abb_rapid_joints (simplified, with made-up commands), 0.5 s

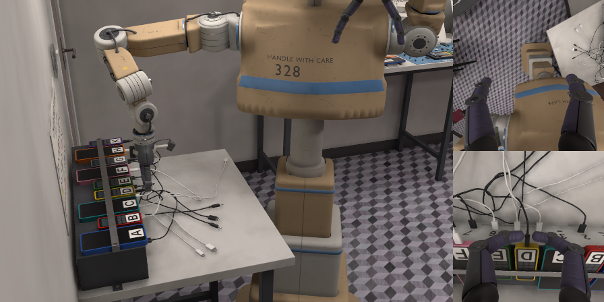R joints 75 79 -97 119 -73 -15 104, 254 -451 114, 1 -3 -100, 91 42 0, 11, tips 0 -15 129, 0 13 130. L joints 169 7 -117 94 -74 77 -102, 256 124 559, 0 0 -100, 0 -100 0, 126, tips 0 75 146, 0 -74 147. Torso joints 618. Base. Camera 1510 -17 870, -89 -14 -44, -15 99 -2
T_ROB_R: MoveAbsJ [75.1,78.6,-97.0,119.0,-72.6,-15.1,104.1], v10, fine, tool0;
T_ROB_R: g_MoveTo 11.3;
T_ROB_R: Set_thumb [0.0,-14.7,129.5];
T_ROB_R: Set_index [0.0,13.2,130.1];
T_ROB_L: MoveAbsJ [169.2,6.7,-117.0,94.4,-74.4,76.7,-101.5], v10, fine, tool0;
T_ROB_L: g_MoveTo 126.1;
T_ROB_L: Set_thumb [0.0,74.6,146.0];
T_ROB_L: Set_index [0.0,-74.0,146.6];
Set_torso [617.6];
Set_base [0.0,0.0,0.0];

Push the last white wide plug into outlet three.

T_ROB_R: MoveAbsJ [79.5,67.2,-101.0,120.7,-73.8,-16.4,89.1], v150, fine, tool0;
T_ROB_R: g_MoveTo 13.7;
T_ROB_R: Set_thumb [0.0,-15.5,129.9];
T_ROB_R: Set_index [0.0,15.5,131.0];
T_ROB_L: MoveAbsJ [169.2,6.6,-116.9,94.4,-74.4,76.7,-101.5], v10, fine, tool0;
Set_base [-0.2,0.0,0.0];
